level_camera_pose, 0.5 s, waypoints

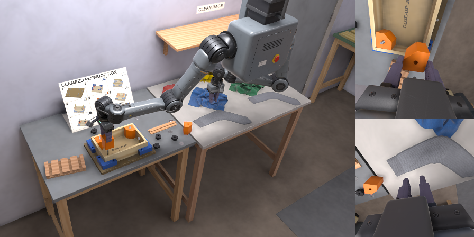R 326 1253 1692, 0 100 0, 92 0 39, 22. L -265 1231 1287, 0 100 1, 55 0 -83, 49. Base. Camera 1420, 5 64 76, 100 -8 0
R582813673500600500592500539022 L434808572500600501555500417049 B500500500

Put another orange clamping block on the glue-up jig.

L433818570500600500555500417040
